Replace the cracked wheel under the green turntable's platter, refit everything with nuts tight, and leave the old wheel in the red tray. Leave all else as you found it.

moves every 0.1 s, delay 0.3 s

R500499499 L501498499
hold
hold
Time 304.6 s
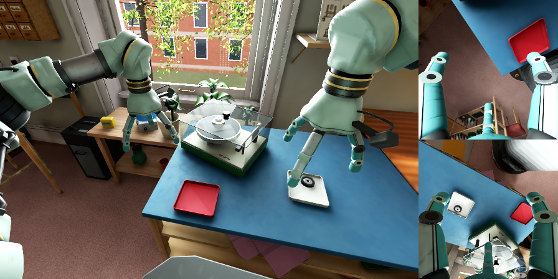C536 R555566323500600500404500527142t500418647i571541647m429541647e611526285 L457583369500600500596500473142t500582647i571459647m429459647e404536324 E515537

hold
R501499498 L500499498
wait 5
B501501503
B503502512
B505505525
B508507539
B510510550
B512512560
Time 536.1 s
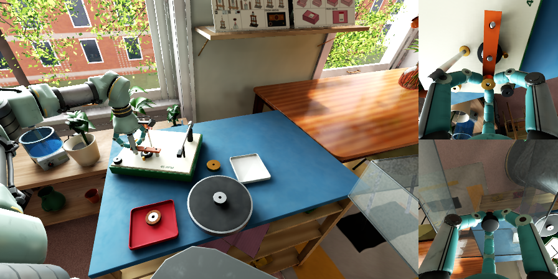C538 R616557281500600500409500541015t500487644i514510644m487510645e638524220 L432613385500600500545500411023t500520632i517490632m482492632e394546325 E524538

Rt503528480 L500499498500422500500
Rt503528480 L500499499500421500500m499499500
Rt503528480 L499499498500429500500t500496500i497502500m504501500
Rt503528480 L499498499500467500500t500495500i496502500
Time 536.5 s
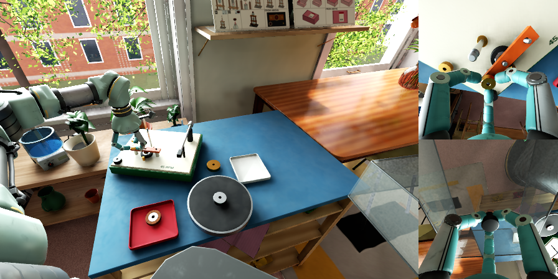C538 R616557281500600500409500541015t500487644i514510644m487510645e638524220 L431613385500600500591500459027t500522632i519489632m481490632e394547325 E524538

Rt503528480 L499498499501512500500m504502500
Rt503528480 L500499499501549500500t500499499i497501498m503502498
Rt503528480 L500499499501568500500t500494495i490506493m510506493e503493502
Rt503528480 L500499499500576500500t500488492i484510488m517509487
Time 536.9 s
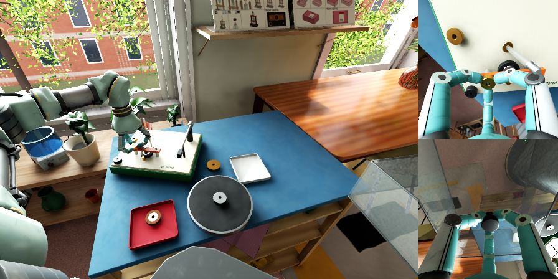C538 R616557281500600500409500541015t500487644i514510644m487510645e638524220 L431613385500600499596500529022t500519633i517490633m483490633e394549325 E524538

Rt503528480 L500498499500578500500t500487492i483511487m518510486
Rt503528480 L500498499500579500500
Rt503528480 L500498499500576500500
Rt503528480 L500498499500557500500
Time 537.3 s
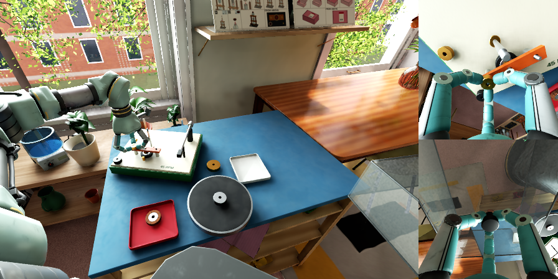C538 R616557281500600500409500541015t500487644i514510644m487510645e638524220 L431613385500600500597500474020t500518631i515491632m484491632e394548325 E524538

Rt503528480 L500498499500535500500m518509486
Rt503528480
Rt503528480 Lt500491494i487508490m514507490
Rt503528480 Lt500492495i488508492m513506492
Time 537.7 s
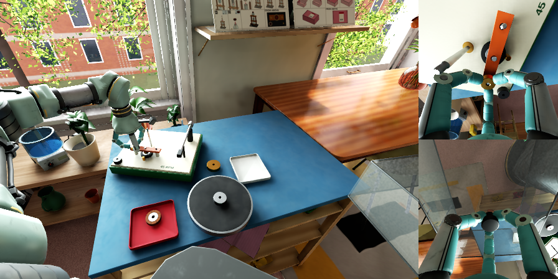C538 R616557281500600500409500541015t500487644i514510644m487510645e638524220 L431613385500600500546500411020t500518632i515491632m484491632e394546325 E524538

Rt503528480
Rt503528480 Lt500494496i491506494m510505494
Rt503528480 L500498499500499500500t500498499i497502498m503502498
Rt503528480 L500498499500494500500t500501500i501500500m499500500
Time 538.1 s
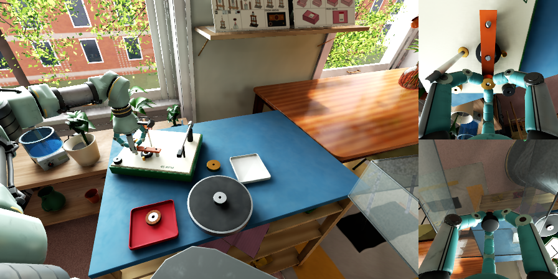C538 R616557281500600500409500541015t500487644i514510644m487510645e638524220 L431613385500600500538500407020t500518632i516491632m484491632e394546325 E524538

Rt503528480 L500498499500475500500t500502500i502499500m498499500
Rt503528480 L500498499500453500500t500503500i502498500m498498500
Rt503528480 L500499499500436500500
Rt503528480 L499499498500427500500i501499500
Rt503528480 L499499498500423500500i501500500
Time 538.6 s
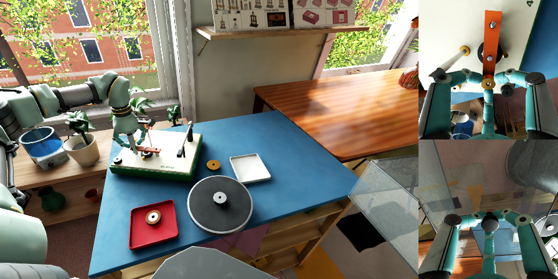C538 R616557281500600500409500541015t500487644i514510644m487510645e638524220 L432613385500600500548500413024t500520632i517490632m482491632e394546325 E524538

Rt503528480 L499498498500422500500i501500500m499500500
Rt503528480 L499499499500421500500
Rt503528480 L500498499500429500500t500496500i497502500m504502500e503502503
Rt503528480 L500499499500467500500i496502500
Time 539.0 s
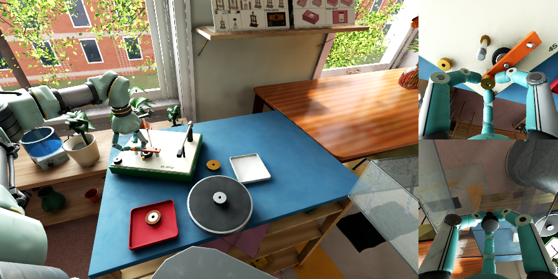C538 R616557281500600500409500541015t500487644i514510644m487510645e638524220 L432613385500600500595500468027t500522632i518489632m481489632e394548325 E524538

Rt503528480 L500499499500512500500t500496500m504502500
Rt503528480 L500498499500549500500t500501500i499500500m501501499
Rt503528480 L500499499500568500500t500496497i493504495m508505494
Rt503528480 L500499499500576500500t500491494i487509490m515508489
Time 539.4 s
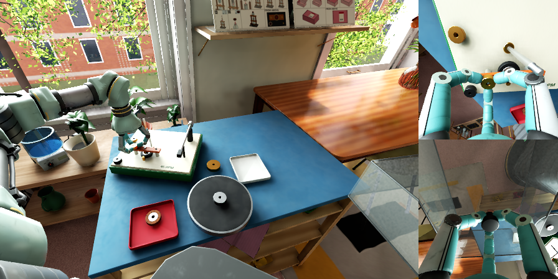C538 R616557281500600500409500541015t500487644i514510644m487510645e638524220 L431613385500600500596500529023t500519632i517490633m483490633e394549325 E524538

Rt503528480 L500498499501578500500t500487492i483511486m518509486
Rt503528480 L500498499501580500500i483511486m518509487
Rt503528480 L500498499501576500500t500489493i485510488m516508489
Rt503528480 L500498499500557500500t500492495i489509491m512506492
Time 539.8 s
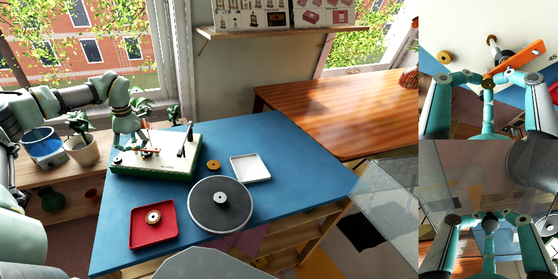C538 R616557281500600500409500541015t500487644i514510644m487510645e638524220 L431613385500600500589500455020t500518631i515490632m484492632e394547325 E524538

Rt503528480 L500498498500534500500t500491495i488510491m514506491
Rt503528480 Lt500490494i487512489m516507490
Rt503528480 L500498498500506500500t500488492i486514487m518507487
Rt503528480 Li486515486m520507486
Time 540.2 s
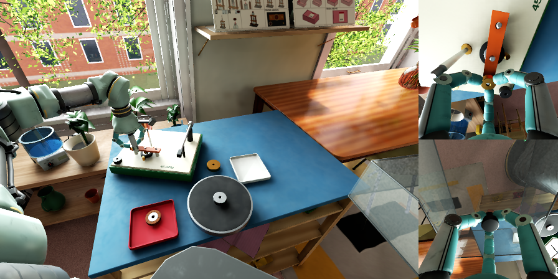C538 R616557281500600500409500541015t500487644i514510644m487510645e638524220 L431613385500600500546500411020t500518632i514489632m484493632e394547325 E524538

Rt503528480
Rt503528480
Rt503528480 Lt500490494i489512490m515506490
Rt503528480 L499498498500499500500t500497498i496504497m506502497
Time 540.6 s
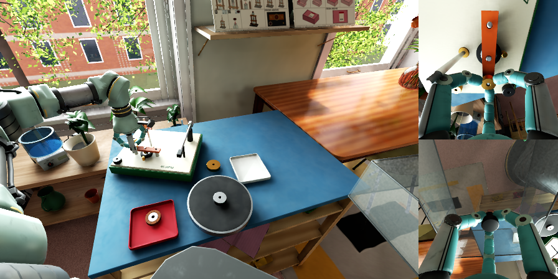C538 R616557281500600500409500541015t500487644i514510644m487510645e638524220 L432613385500600500539500408020t500518632i514488632m483493632e394546325 E524538

Rt503528480 L499498498500495500500t500501500i501500500m499500500
Rt503528480 L499498498500476500500t500502500i502499500m498499500
Rt503528480 L500498499500454500500t500504500i503499500m497498500e502499501
Rt503528480 L500498499500436500500
Rt503528480 L500498499500427500500t500501500
Rt503528480 L500499499500423500500i502500500m500499500
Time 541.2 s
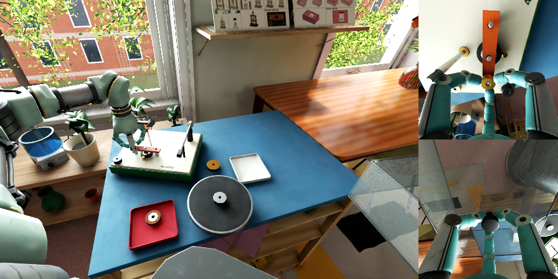C538 R616557281500600500409500541015t500487644i514510644m487510645e638524220 L431613385500600500544500410024t500519632i515487632m482492632e394546325 E524538

Rt503528480 L499499499500422500500t500500501i502501500m500498500
Rt503528480 L499499499500421500500
Rt503528480 L500498499500428500500t500496500i498504500m504501500
Rt503528480 L500499499500462500500t500495500i497503500
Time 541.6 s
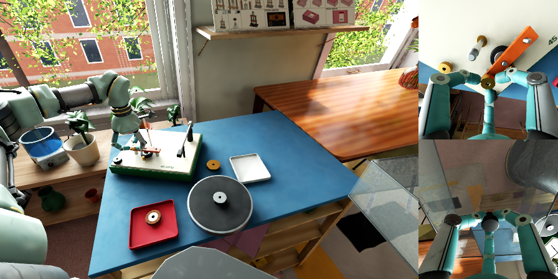C538 R616557281500600500409500541015t500487644i514510644m487510645e638524220 L431613385500600500591500459028t500522632i517487632m480491632e394547325 E524538

Rt503528480 L500498498500503500500t500495500i497503500m504502500
Rt503528480 L499499499500536500500t500501500i501500500m504502500
Rt503528480 L499499498500554500500t500498498i496503498m504502498
Rt503528480 L499499499501560500500t500492494i488507492m511505492
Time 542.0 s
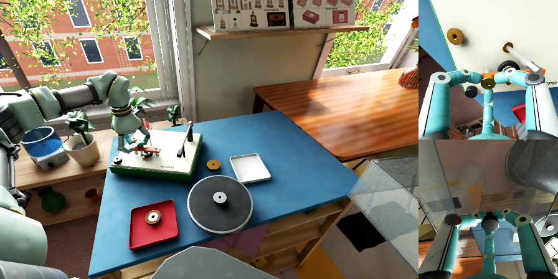C538 R616557281500600500409500541015t500487644i514510644m487510645e638524220 L432613385500600500595500531024t500519633i517490632m483491632e394549325 E524538

Rt503528480 L500498499501563500500t500488492i484509488m515507488
Rt503528480 L500498499501563500500t500491494i487509490m515505490
Rt503528480 L500498499500561500500t500489494i486513488m518503489
Rt503528480 L499498499500546500500t500488492i486516486m521503486
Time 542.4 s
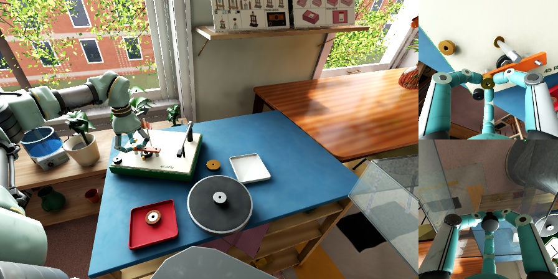C538 R616557281500600500409500541015t500487644i514510644m487510645e638524220 L431613385500600500599500488021t500518632i516490632m484493632e394548325 E524538

Rt503528480 L499498499500528500500t500487491i485519484m523503484
Rt503528480 Lt500486491i486521484m523502485
Rt503528480 Lm523501485
Rt503528480 Li487522484m523500485
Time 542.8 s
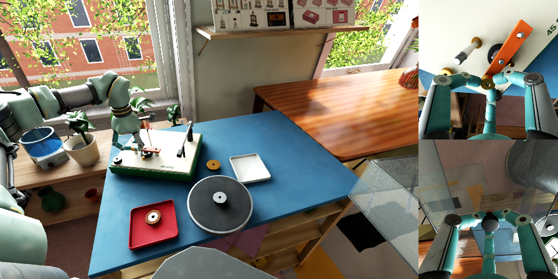C538 R616557281500600500409500541015t500487644i514510644m487510645e638524220 L431613385500600500574500433021t500518632i512485632m482497631e394547325 E524538

Rt503528480
Rt503528480 L500498500500503500500i487524483m523499485
Rt503528480 L500498500500515500500e504496503
Rt503528480 L500498500500527500500i487524483m523498486
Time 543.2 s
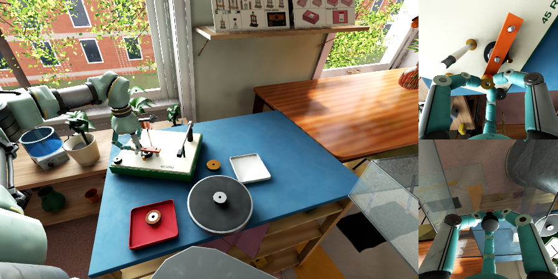C538 R616557281500600500409500541015t500487644i514510644m487510645e638524220 L431613385500600500567500426021t500518632i513485632m483497631e394547325 E524538

Rt503528480 L500498500500527500500m524497485
Rt503528480
Rt503528480
Rt503528480
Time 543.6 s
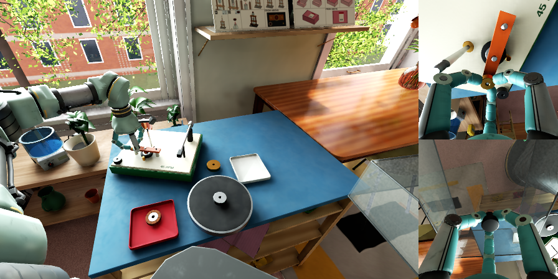C538 R616557281500600500409500541015t500487644i514510644m487510645e638524220 L431613385500600500552500415020t500517632i515489632m483497631e394546325 E524538

Rt503528480 Li485521482m525495485
Rt503528480
Rt503528480 Lt500490493i486516486m520498489
Rt503528480 Lt500496498i495506497m506500497
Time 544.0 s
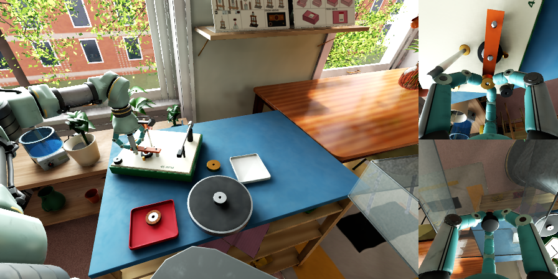C538 R616557281500600500409500541015t500487644i514510644m487510645e638524220 L431613385500600500546499411020t500517632i515489632m483497631e394546325 E524538

Rt503528480 L501498499501496500500t500501500i501500500m499500500
Rt503528480 L500498499500477500500t500502500i502499500m498499500
Rt503528480 L500498499500456500500t500503500i503498500m497498500
Rt503528480 L500499499500439500500t500503500i503498500
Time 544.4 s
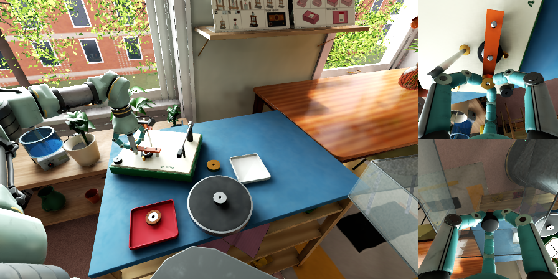C538 R616557281500600500409500541015t500487644i514510644m487510645e638524220 L431613385500600500545500411020t500518632i515489632m482498631e394546325 E524538

Rt503528480 L500499499500430500500i501499500
Rt503528480 L500499498500427500500
Rt503528480 L499498498500425500500
Rt503528480 L499499499500425500500i501501500m500496500
